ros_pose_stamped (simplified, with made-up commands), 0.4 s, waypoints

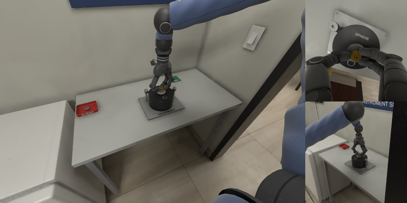R 698 -212 127, 0 0 -100, 45 -89 0, 19, tips 0 -24 159, 15 17 160, -15 17 160. Base. Head -13 43. Camera 137 -26 571, 71 -17 -68, -23 -97 0
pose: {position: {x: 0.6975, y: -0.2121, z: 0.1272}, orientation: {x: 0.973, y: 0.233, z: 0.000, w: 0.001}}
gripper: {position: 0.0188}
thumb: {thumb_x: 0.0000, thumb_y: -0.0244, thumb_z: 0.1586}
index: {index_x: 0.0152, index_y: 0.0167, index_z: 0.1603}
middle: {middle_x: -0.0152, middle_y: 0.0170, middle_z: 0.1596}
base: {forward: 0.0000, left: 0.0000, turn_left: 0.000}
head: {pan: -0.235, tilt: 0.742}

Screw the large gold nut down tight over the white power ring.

pose: {position: {x: 0.6987, y: -0.2105, z: 0.1279}, orientation: {x: 0.988, y: -0.153, z: 0.000, w: 0.004}}
gripper: {position: 0.0039}
thumb: {thumb_x: 0.0000, thumb_y: -0.0154, thumb_z: 0.1546}
index: {index_x: 0.0152, index_y: 0.0097, index_z: 0.1563}
middle: {middle_x: -0.0152, middle_y: 0.0101, middle_z: 0.1568}
